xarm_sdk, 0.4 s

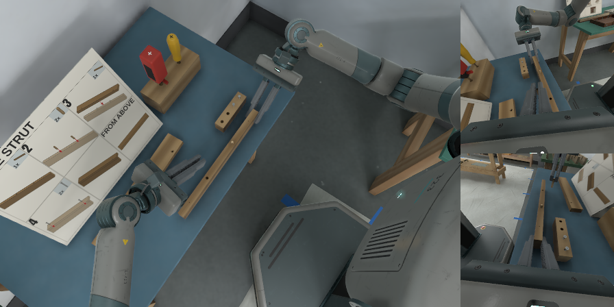R 502 -160 20, -4 80 -60, 100 5 0, 18. L 523 59 104, -9 -82 -57, -99 11 0, 6. Base. Camera 295 220 1002, 19 -24 -95, -80 -60 0
right.set_servo_cartesian([502.2, -160.5, 19.7, -180.0, -52.8, 92.8])
right.set_gripper_position(118)
left.set_servo_cartesian([523.3, 59.0, 103.6, -179.8, -55.4, -96.6])
left.set_gripper_position(40)
base.move(0.0, 0.0, 0.0)

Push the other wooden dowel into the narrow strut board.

right.set_servo_cartesian([502.3, -160.4, 19.2, -179.9, -53.2, 92.8])
right.set_gripper_position(0)
left.set_servo_cartesian([492.3, 69.3, 86.1, -179.8, -55.4, -96.6])
left.set_gripper_position(2)
